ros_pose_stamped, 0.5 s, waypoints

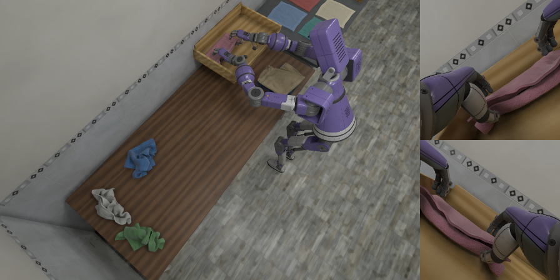R 784 -74 202, 56 13 -82, 79 19 58, 44, tips 15 17 124, 21 77 125, 4 77 125, -12 77 122. L 780 110 203, 57 -2 -82, -82 3 -57, 44, tips 15 -17 124, 21 -76 125, 4 -76 125, -13 -77 122. Base. Camera 54 1150 1583, 24 -33 -91, -78 -63 2
right_pose: {position: {x: 0.7839, y: -0.0742, z: 0.2025}, orientation: {x: 0.591, y: 0.747, z: 0.238, w: 0.189}}
right_gripper: {position: 0.0444}
right_thumb: {thumb_x: 0.0150, thumb_y: 0.0173, thumb_z: 0.1241}
right_index: {index_x: 0.0211, index_y: 0.0765, index_z: 0.1251}
right_middle: {middle_x: 0.0040, middle_y: 0.0768, middle_z: 0.1251}
right_ring: {ring_x: -0.0124, ring_y: 0.0770, ring_z: 0.1218}
left_pose: {position: {x: 0.7798, y: 0.1105, z: 0.2027}, orientation: {x: -0.661, y: 0.687, z: -0.215, w: 0.210}}
left_gripper: {position: 0.0444}
left_thumb: {thumb_x: 0.0149, thumb_y: -0.0170, thumb_z: 0.1244}
left_index: {index_x: 0.0210, index_y: -0.0765, index_z: 0.1253}
left_middle: {middle_x: 0.0043, middle_y: -0.0765, middle_z: 0.1253}
left_ring: {ring_x: -0.0126, ring_y: -0.0770, ring_z: 0.1219}
base: {forward: 0.0000, left: 0.0000, turn_left: 0.000}

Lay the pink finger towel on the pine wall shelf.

right_pose: {position: {x: 0.6095, y: -0.1034, z: 0.2809}, orientation: {x: 0.591, y: 0.770, z: 0.190, w: 0.148}}
right_gripper: {position: 0.0442}
right_thumb: {thumb_x: 0.0149, thumb_y: 0.0174, thumb_z: 0.1241}
right_index: {index_x: 0.0212, index_y: 0.0764, index_z: 0.1250}
right_middle: {middle_x: 0.0041, middle_y: 0.0772, middle_z: 0.1251}
right_ring: {ring_x: -0.0124, ring_y: 0.0768, ring_z: 0.1212}
left_pose: {position: {x: 0.6055, y: 0.1318, z: 0.2828}, orientation: {x: -0.639, y: 0.732, z: -0.178, w: 0.157}}
left_gripper: {position: 0.0445}
left_thumb: {thumb_x: 0.0150, thumb_y: -0.0167, thumb_z: 0.1242}
left_index: {index_x: 0.0210, index_y: -0.0767, index_z: 0.1251}
left_middle: {middle_x: 0.0044, middle_y: -0.0761, middle_z: 0.1251}
left_ring: {ring_x: -0.0127, ring_y: -0.0765, ring_z: 0.1219}
base: {forward: -0.0001, left: -0.0001, turn_left: 0.000}
